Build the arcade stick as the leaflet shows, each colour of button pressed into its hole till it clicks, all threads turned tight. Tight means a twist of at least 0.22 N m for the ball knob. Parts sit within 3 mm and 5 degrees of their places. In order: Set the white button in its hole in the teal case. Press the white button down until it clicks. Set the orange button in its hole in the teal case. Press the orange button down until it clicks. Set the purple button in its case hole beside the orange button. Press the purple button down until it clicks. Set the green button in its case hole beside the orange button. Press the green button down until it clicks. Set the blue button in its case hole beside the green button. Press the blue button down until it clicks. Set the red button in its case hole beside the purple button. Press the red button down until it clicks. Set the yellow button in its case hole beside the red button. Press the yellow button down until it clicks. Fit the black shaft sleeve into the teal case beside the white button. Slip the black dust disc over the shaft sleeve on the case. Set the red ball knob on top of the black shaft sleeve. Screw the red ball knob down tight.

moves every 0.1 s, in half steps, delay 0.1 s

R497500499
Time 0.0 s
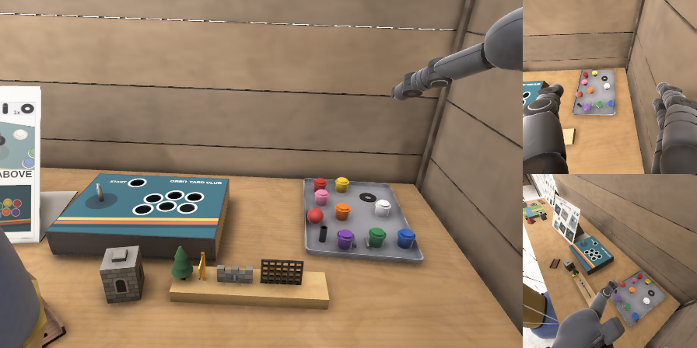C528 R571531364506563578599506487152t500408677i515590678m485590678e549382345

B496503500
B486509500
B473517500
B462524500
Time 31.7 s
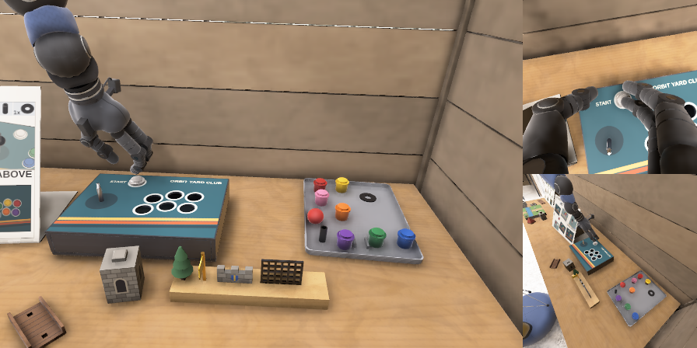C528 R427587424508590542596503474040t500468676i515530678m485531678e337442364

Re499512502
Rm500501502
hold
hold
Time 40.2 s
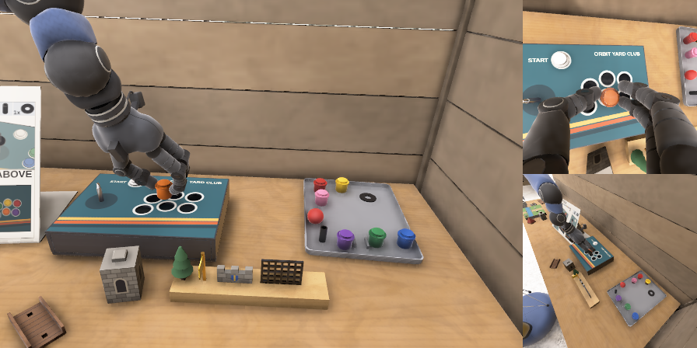C528 R455584398523588542597483482027t500474677i515523678m485525678e338453367

Ri500499500m500497499
hold
Rt500502500
hold
hold
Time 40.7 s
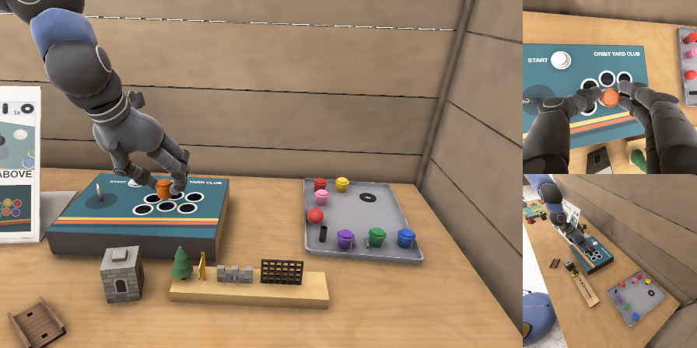C528 R455584398523588542597483482026t500475677i515522678m485525678e338453367

R501510496t500501500i500501500m500498500
R501520496
R501522496
R499516496
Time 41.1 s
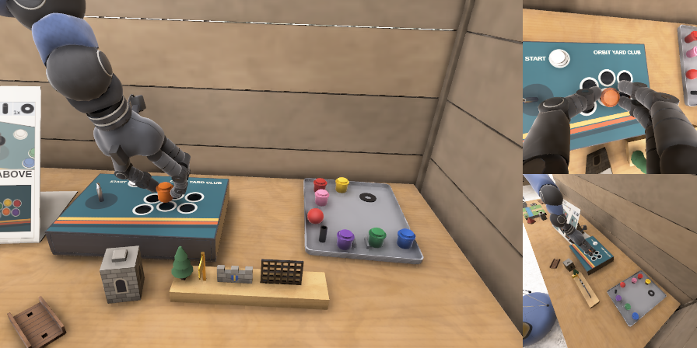C528 R455587397523588542597483482027t500474677i515523678m485526678e338457367

R501512496t500501499
R501512496i500501500
R501512498
R499512498t500501500e500510500
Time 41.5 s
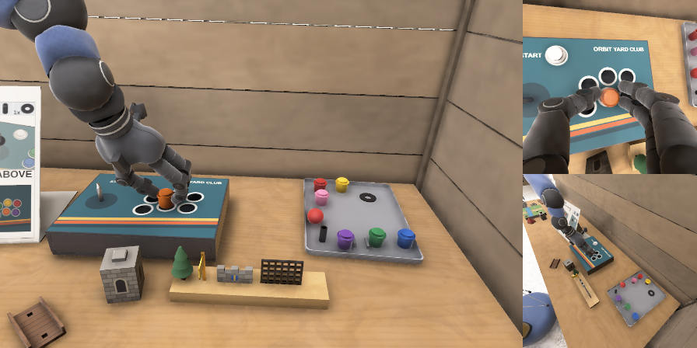C528 R455590397523588542597483482028t500474676i515524678m485525678e338460367

Rt500502500i500499500m500497499e500506500
Rt500503500i500498500m500496499
Rt500503499
hold
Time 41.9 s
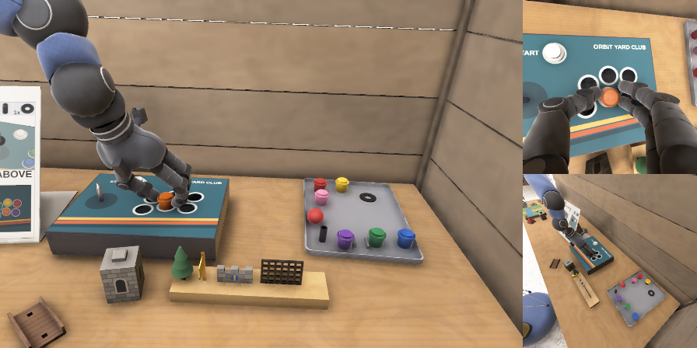C528 R455591397523588542597483482027t500475677i515523678m485525678e338460367

Rt500501500m500498500
Rm500499500
Rt500499500i500501500m500501500
Rt500498500i500503500m500502500
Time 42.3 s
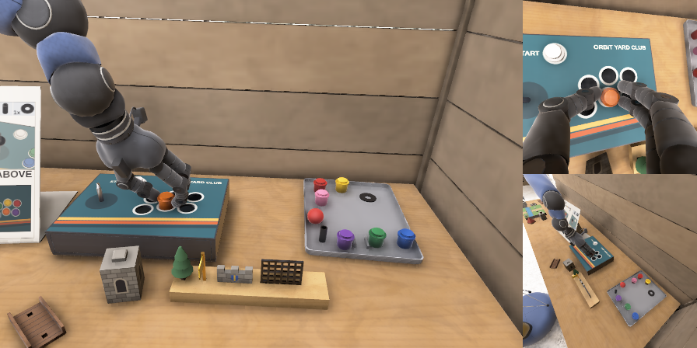C528 R455591397523588542597483482027t500475677i515522678m485526679e338460367

Rt500496500i500505500m500503500
Rt500495500i500506500m500504500
Rt500495499i500505500
Ri500504500
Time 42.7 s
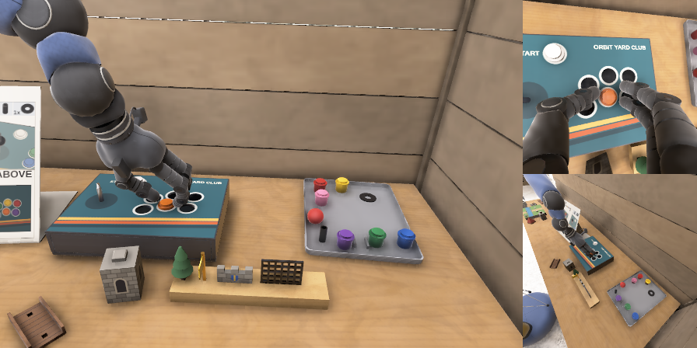C528 R455591397523588542597483482036t500470677i515527678m485529679e338460367

Rt500499500m500501499
hold
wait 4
R499496498
R498476499501504502500
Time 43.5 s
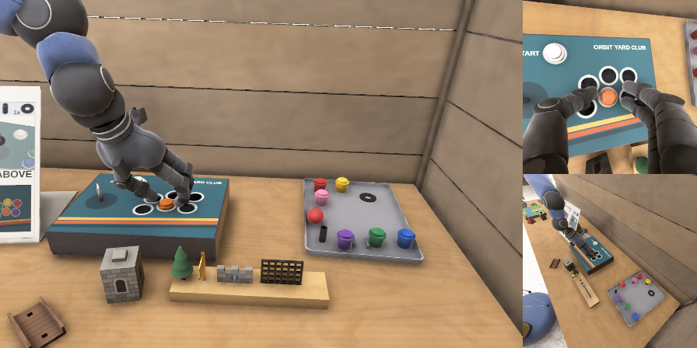C528 R455591397523588542597483482040t500468677i515530678m485531678e338460367

R492456502504510505500e506448500
R485462506506518513500
R480482512509524518500
R479496512509524518500
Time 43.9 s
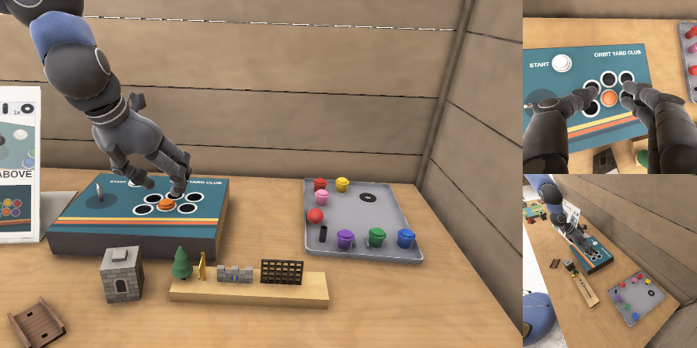C528 R453584399522588542596490472040t500468677i515530678m485531678e340450367

R480500512506520515500
R487508506505514511500
R494518502504510507500
R498526499
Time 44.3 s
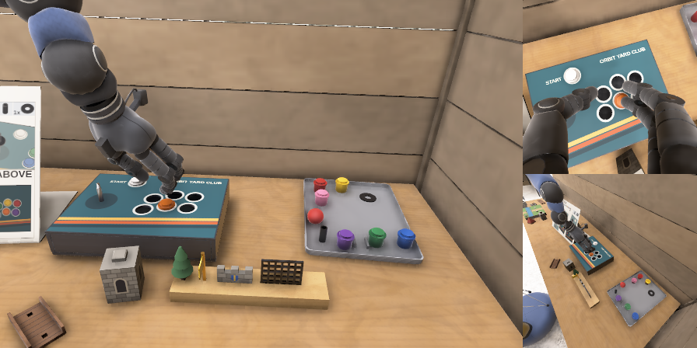C528 R450585401519588544591501460040t500468677i515530678m485531678e340449368

R499528498
R499518498
hold
Rm500501502
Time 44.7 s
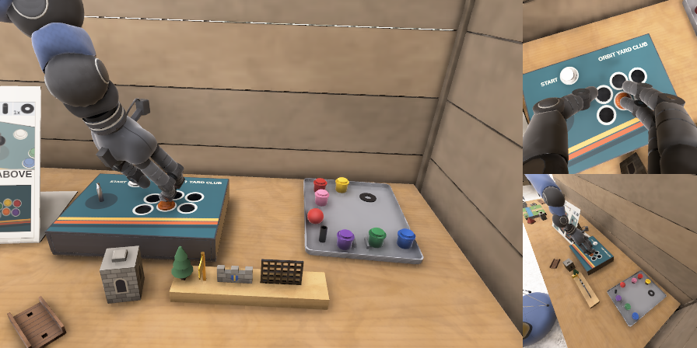C528 R450589401519588544591501459039t500468677i515530678m485529676e339452368

hold
R501506498t500499500i500501500m500503503
R517488495501504502500e522486512
R541472490500508500500m500504503e535476519
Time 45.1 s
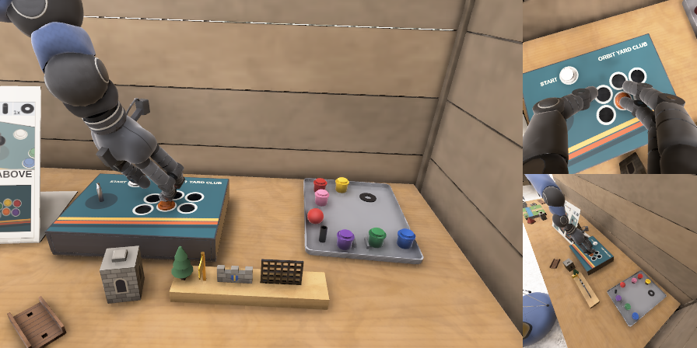C528 R451588401520588543591500458040t500468677i515531678m485530678e340451368

R573474486499512498500m500502501e550484529
R598486480498516494500m500500499e563506538
R612498478496518495500m500499499
R610500479496518495500
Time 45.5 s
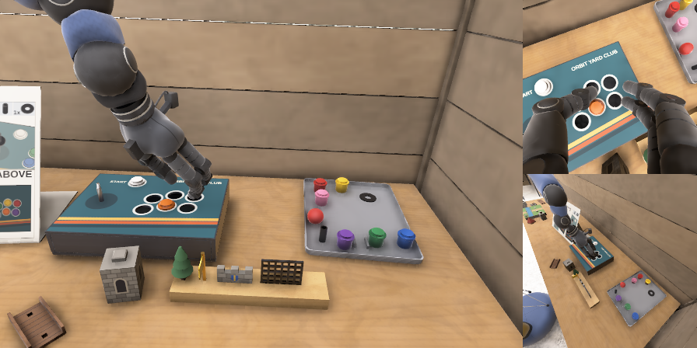C528 R470585398526588539586497448041t500467677i515531678m485531678e353451376

R612500479496520493500
R610498477496520493500e565526531
R610498479496518493500e569522530
R610500479496518493500e568528528
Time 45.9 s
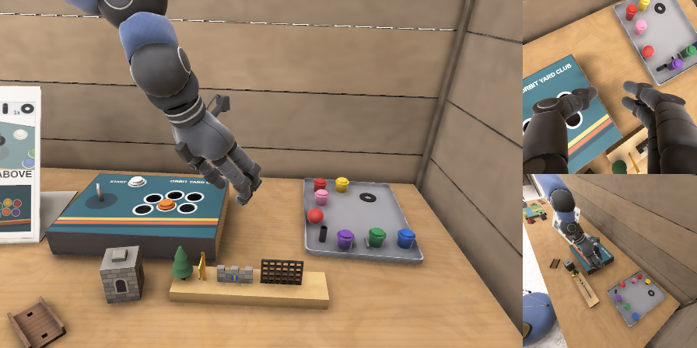C528 R494585394535588532577492437041t500467677i515531678m485531678e368456383

R610500479496520493500e565534525
R610500479498520492500e569534524
R610500479498518492500e572528521
R610500479496518493500
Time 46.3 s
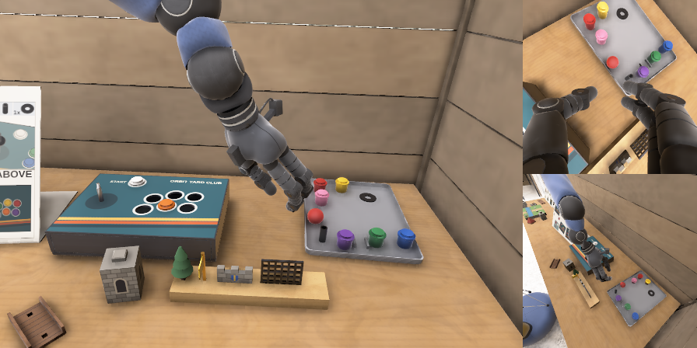C528 R518585390543587524567487427041t500467677i515531678m485531678e384461388

R610506479496518493500
R605514481496518493500
R583530485498514494500
R557540488499508496500
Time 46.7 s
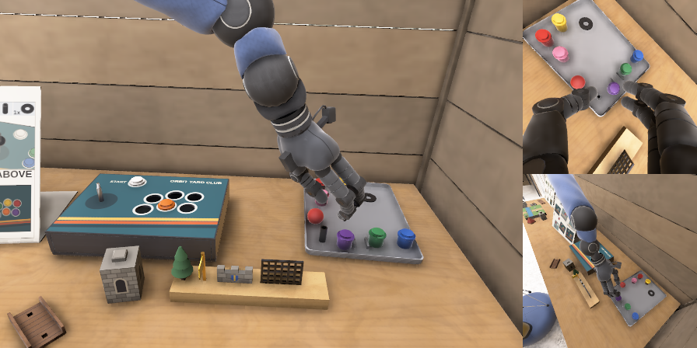C528 R540588387549586516557482420041t500467677i515531678m485531678e399469391

R529528492e528522504
Re507508502
hold
hold
